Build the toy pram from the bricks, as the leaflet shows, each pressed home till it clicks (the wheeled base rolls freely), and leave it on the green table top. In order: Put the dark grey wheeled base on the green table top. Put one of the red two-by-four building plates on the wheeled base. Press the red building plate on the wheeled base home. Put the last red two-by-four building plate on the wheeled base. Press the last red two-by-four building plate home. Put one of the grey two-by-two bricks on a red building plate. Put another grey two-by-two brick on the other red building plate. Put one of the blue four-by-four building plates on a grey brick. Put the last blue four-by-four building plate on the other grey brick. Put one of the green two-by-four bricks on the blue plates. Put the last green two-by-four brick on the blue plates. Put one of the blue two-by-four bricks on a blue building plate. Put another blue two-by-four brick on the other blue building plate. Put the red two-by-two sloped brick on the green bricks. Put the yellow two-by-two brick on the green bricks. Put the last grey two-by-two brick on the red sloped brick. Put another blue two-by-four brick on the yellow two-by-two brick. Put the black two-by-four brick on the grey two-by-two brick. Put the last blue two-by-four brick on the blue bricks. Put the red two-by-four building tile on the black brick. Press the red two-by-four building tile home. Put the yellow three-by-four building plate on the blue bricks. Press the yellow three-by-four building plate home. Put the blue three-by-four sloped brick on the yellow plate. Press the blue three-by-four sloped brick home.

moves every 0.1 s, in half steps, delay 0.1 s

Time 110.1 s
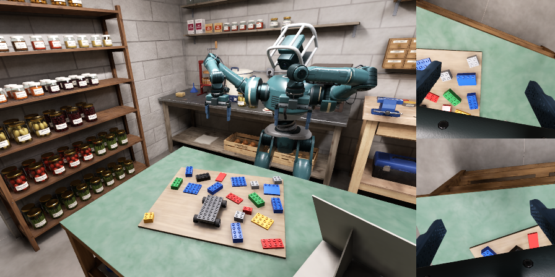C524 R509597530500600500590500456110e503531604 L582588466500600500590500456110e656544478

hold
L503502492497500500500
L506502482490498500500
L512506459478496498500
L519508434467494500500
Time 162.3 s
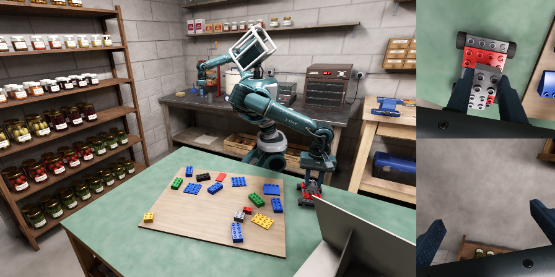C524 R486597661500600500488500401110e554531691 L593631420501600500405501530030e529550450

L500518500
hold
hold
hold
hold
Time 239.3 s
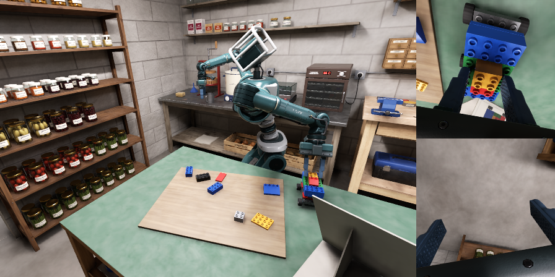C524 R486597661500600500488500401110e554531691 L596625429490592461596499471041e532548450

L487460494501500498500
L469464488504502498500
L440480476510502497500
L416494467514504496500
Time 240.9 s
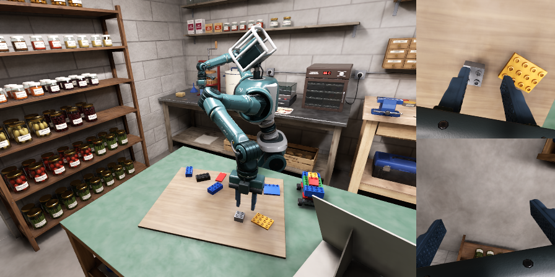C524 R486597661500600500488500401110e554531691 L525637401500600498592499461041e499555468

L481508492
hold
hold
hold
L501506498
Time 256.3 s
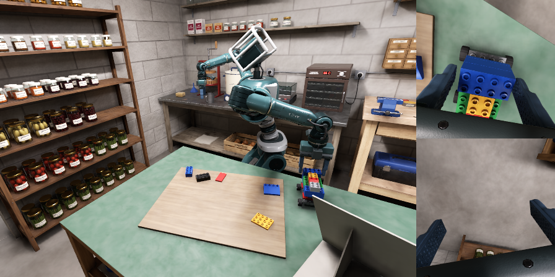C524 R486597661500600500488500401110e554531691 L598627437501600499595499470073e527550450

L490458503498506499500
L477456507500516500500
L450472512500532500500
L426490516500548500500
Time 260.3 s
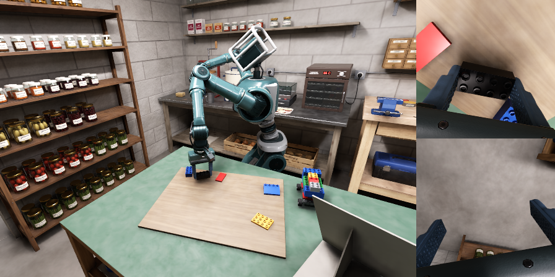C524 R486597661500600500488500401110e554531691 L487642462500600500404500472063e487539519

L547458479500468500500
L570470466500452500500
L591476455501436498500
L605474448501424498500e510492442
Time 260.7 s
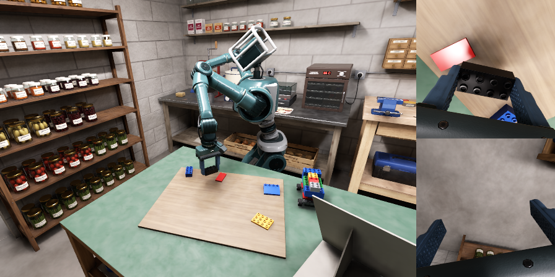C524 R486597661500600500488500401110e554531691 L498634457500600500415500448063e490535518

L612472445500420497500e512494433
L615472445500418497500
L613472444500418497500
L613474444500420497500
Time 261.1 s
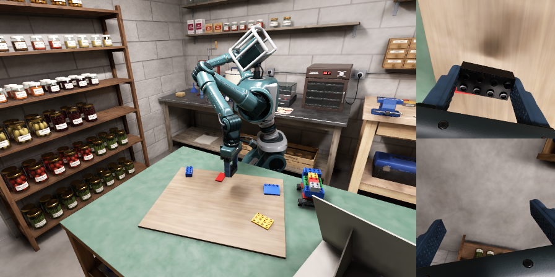C524 R486597661500600500488500401110e554531691 L521628446500600500458500409063e492534505

L613472444500420497500
L615472445500420497500
L616472443500420497500
L613474444498420499500e549520406
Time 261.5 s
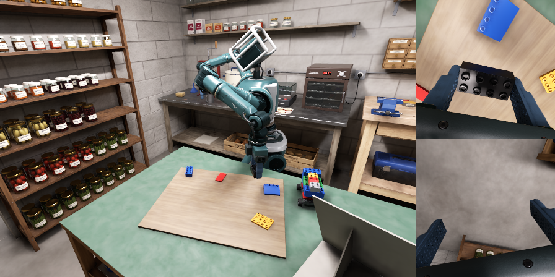C524 R486597661500600500488500401110e554531691 L545622434501600500515500401063e496537487

L613480444498420499500
L615486445500420500500
L615492445500418500500
L612498445498420499500
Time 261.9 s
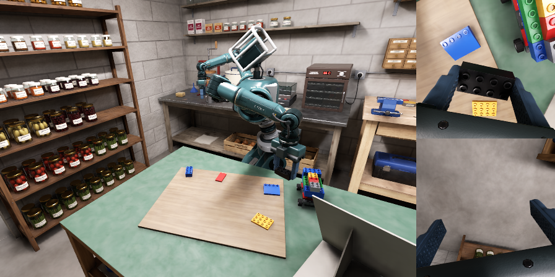C524 R486597661500600500488500401110e554531691 L569618423501600500567500425063e507543467

L598502453500430497500
L581504462500442497500
L554508474498460499500
L530512485498478499500
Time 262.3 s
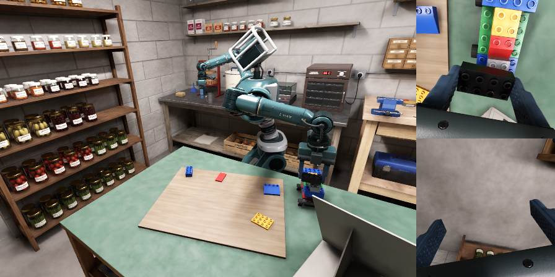C524 R486597661500600500488500401110e554531691 L588618414502600501593499464063e522553452

L512510491498492499500
hold
hold
hold
L501502506499500502500
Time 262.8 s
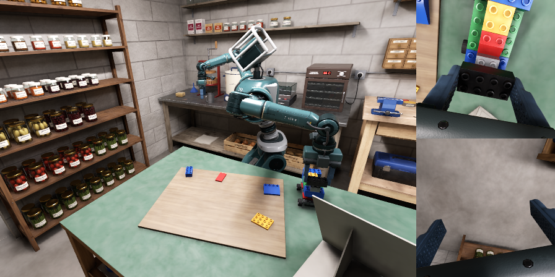C524 R486597661500600500488500401110e554531691 L591619412502600500595498470063e525555449

L501502508498498503500
L503504510
L502504507
L500506503
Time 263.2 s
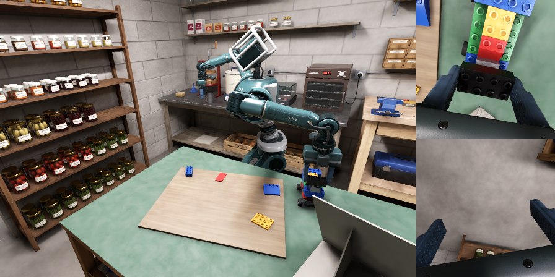C524 R486597661500600500488500401110e554531691 L591620414501600498596499471063e525555450

L499506502
L499508502
L499506502
L499504502
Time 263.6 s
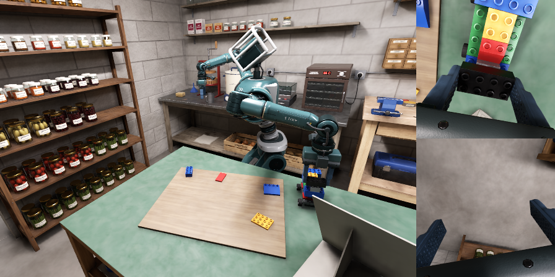C524 R486597661500600500488500401110e554531691 L591621414501600499596499471063e525555450

hold
hold
hold
L500510500
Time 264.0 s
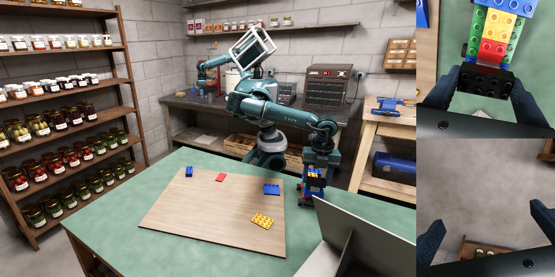C524 R486597661500600500488500401110e554531691 L591622414501600498596499471063e525555450

L500516500
L500520500
L500522500502500501500
L499520502
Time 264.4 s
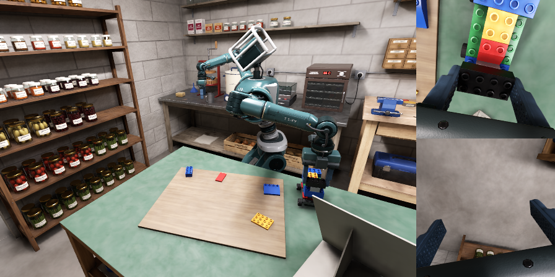C524 R486597662500600500488500401110e554531691 L591622414501600498596498471063e525555449

hold
hold
hold
L500510500
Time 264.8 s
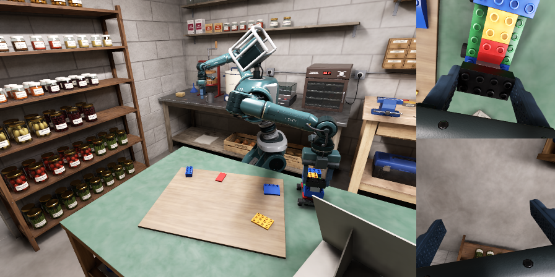C524 R486597662500600500488500401110e554531691 L591622414501600498596498471063e525555450

L501502498502500501510
L500500497
L500500500500500500500
hold
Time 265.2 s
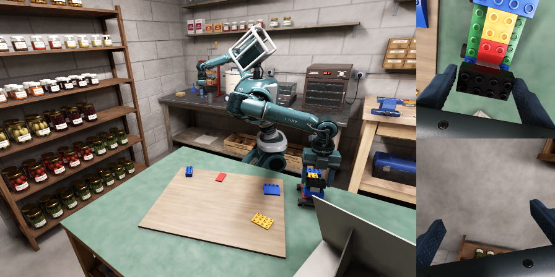C524 R486597661500600500488500401110e554531691 L591622414500600498596499471073e525555449

L500496500
L501482498
L500466500
L489458507500504500500
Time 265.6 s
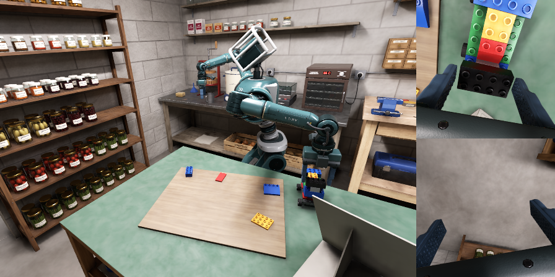C524 R486597661500600500488500401110e554531691 L591620414501600498596499471073e525555450

L474458513500508500500
L449472526500514500500
L423488536500522500500
L400498549500528500500
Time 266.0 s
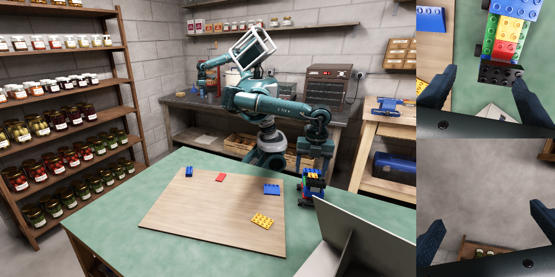C524 R486597661500600500488500401110e554531691 L584613418501600498593499464073e520551454

L390502556501532498500
L385508559501534498500
L385514559502534501500
L385520559502534501500
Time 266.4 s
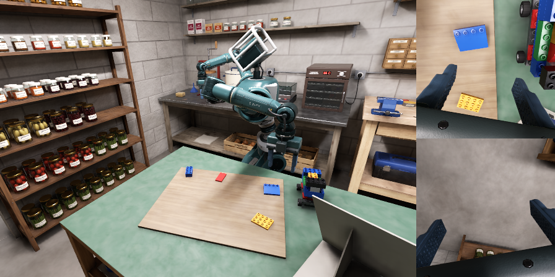C524 R486597661500600500488500401110e554531691 L561614429501600498582498443073e502545471

L385526559502534501500e440492608
L383530558502534501500e449498610
L385530559502534501500e458504612
L385530559500534500500e467510614
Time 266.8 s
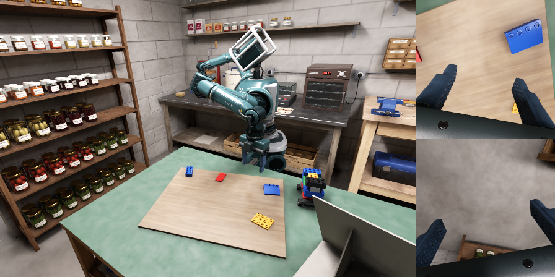C524 R486597661500600500488500401110e554531691 L537620441501600498566498425073e489544493

L385530559502534501500
L385530559502534501500
L386530558502534501500
L383530558502534501500
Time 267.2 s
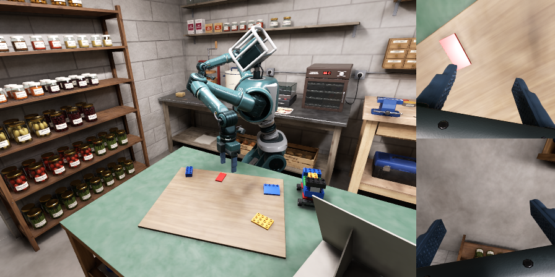C524 R486597661500600500488500401110e554531691 L512627454500600499545499411073e483547517

L383530558502534501500
L386532558500534500500e506522576
L387530556502534501500
L395528552502530501500
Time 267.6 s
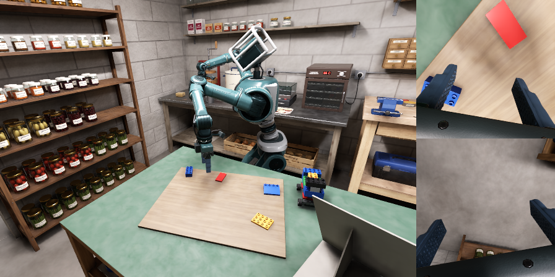C524 R486597661500600500488500401110e554531691 L488633466501600499522499402073e483553535

L407524547502526501500
L433518534502520501500
L458510521502512501500
L483504509
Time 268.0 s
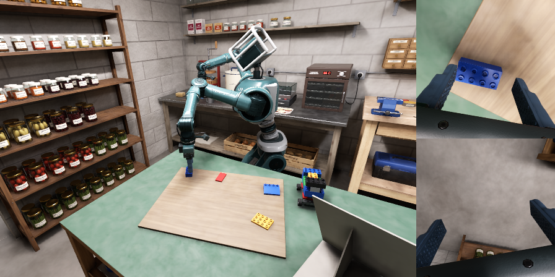C524 R486597661500600500488500401110e554531691 L471638474500600500505500400073e484557544

L495500503499502502500
hold
L501500498500500500500
L498502499
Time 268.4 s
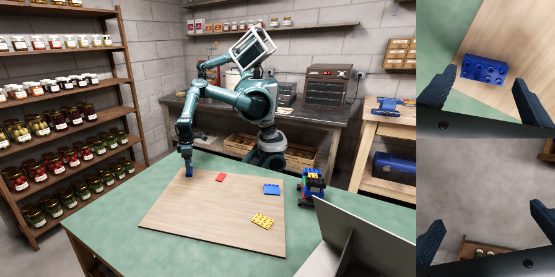C524 R486597661500600500488500401110e554531691 L470638475500600499503499400073e485558545

L497508500
L499516502500502500500
L499528502
L499536502
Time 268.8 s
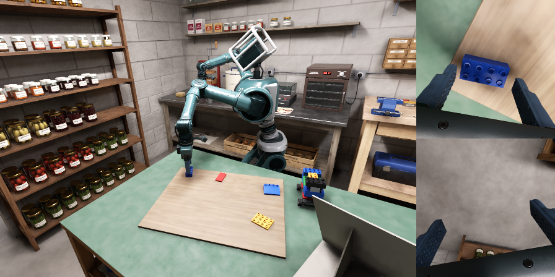C524 R486597661500600500488500401110e554531691 L470640475500600500503500400073e484559544

L500532500
L500522500500500500479
hold
L500504500
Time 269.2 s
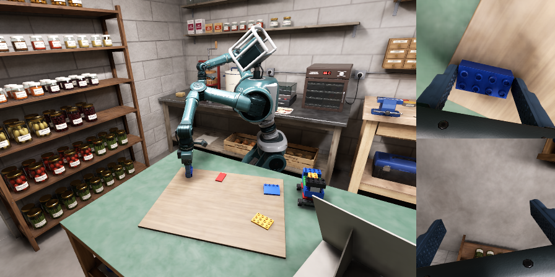C524 R486597661500600500488500401110e554531691 L469646475500600500503500400066e483562544

hold
L500498500500500500490
L500484500500500500490
L503466500
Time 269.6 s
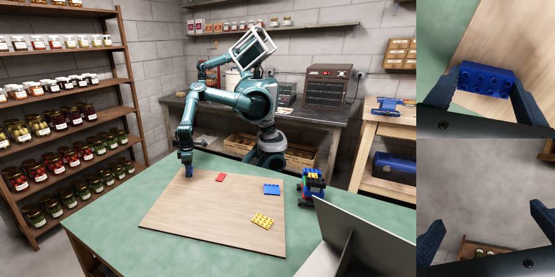C524 R486597661500600500488500401110e554531691 L469646475500600500503500400063e483562544

L512452497500498500500e510466503
L525448491500494500500
L552458482500484500500
L579470473500478500500
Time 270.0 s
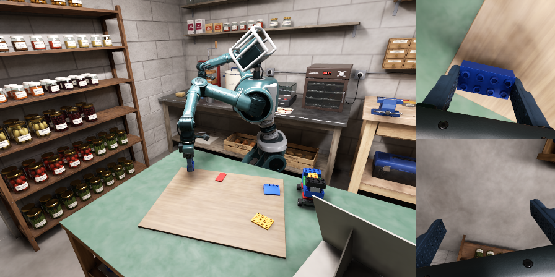C524 R486597661500600500488500401110e554531691 L473636474500600500506500400062e485557544

L604474468500472500500
L617472462501468498500
L623472460500464497500e496468443
L623472460500464497500
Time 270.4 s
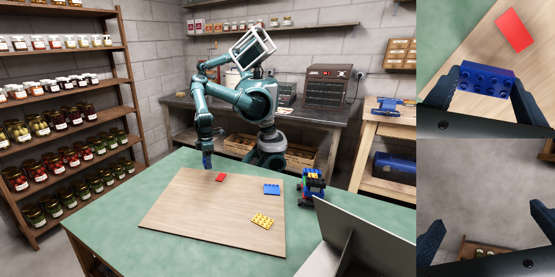C524 R486597661500600500488500401110e554531691 L495630467500600500527500404062e485552539

L623470460498466499500
L625470458498466499500
L625470458500464497500
L625470458501464498500e517472388
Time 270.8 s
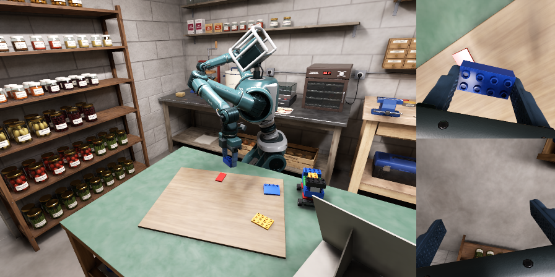C524 R486597661500600500488500401110e554531691 L521624459500600499550500413062e484545523

L625470458500466500500e527472381
L626472459498466499500e537478379
L626472457500466497500e544486379
L626472457500466497500e556492381
